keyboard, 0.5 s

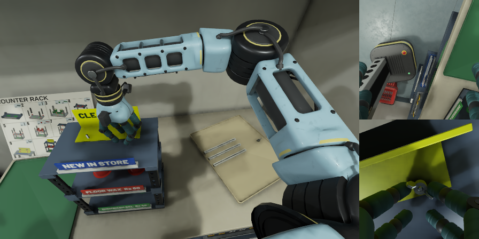R -162 372 316, 0 100 0, 98 0 -22, 17, tips 19 -16 131, 19 17 131, -19 16 131, -19 -16 131. L -487 455 -57, 8 100 4, -38 0 93, 112, tips 19 66 131, 19 -66 131, -19 -66 131, -19 66 131. Base. Head -32 44. Camera 1576, 0 70 72, 100 0 0

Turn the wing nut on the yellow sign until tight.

R> a9 r2 w14 i9 e56 j8 x2 thumb 0 0 1 index 0 -1 0
